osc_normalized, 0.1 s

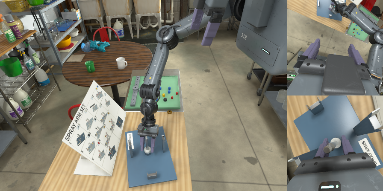R 517 30 898, 16 47 -87, 94 -34 -1, 42. L 306 25 1454, 15 -13 -98, 1 -99 13, 94. Base. Camera 538 587 1687, -4 -78 -63, -99 12 -8

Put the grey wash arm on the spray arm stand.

[0.001, -0.003, 0.105, 0.000, 0.000, 0.000, 0.11, 0.000, 0.000, 0.000, 0.000, 0.000, 0.000, -1.00, 0.000, 0.000, 0.000]
